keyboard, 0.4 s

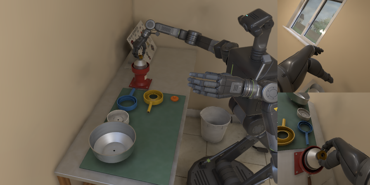R -17 834 1590, 0 100 0, -81 0 -59, 29, tips 14 24 124, 24 67 125, 5 68 125, -10 43 56, -22 41 51. L 196 462 730, -76 10 64, 63 36 69, 96, tips 15 12 123, 21 -106 124, 4 -106 125, -13 -107 122, -28 -104 102. Base. Camera 1064, -2 59 81, 100 3 0

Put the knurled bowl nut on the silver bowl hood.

R> e35 x15
